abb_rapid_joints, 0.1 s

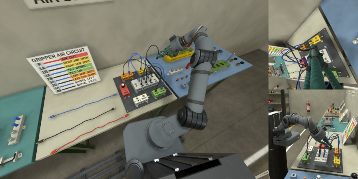R joints 80 -54 48 44 12 94 -79, 638 -211 234, 43 50 -75, 42 -85 -33, 12. Torso joints 735. Base. Head -13 55. Camera 11 153 708, 56 -13 -82, -22 -98 0
MoveAbsJ [79.8,-54.0,47.7,44.4,12.3,94.2,-78.7], vmax, fine, tool0;
g_MoveTo 11.5;
Set_torso [735.1];
Set_base [0.0,0.0,0.0];
Set_head [-12.6,55.0];

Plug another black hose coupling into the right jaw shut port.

MoveAbsJ [81.3,-59.0,50.5,46.9,16.2,85.9,-76.1], vmax, fine, tool0;
g_MoveTo 0.0;
Set_base [0.0,0.1,0.0];
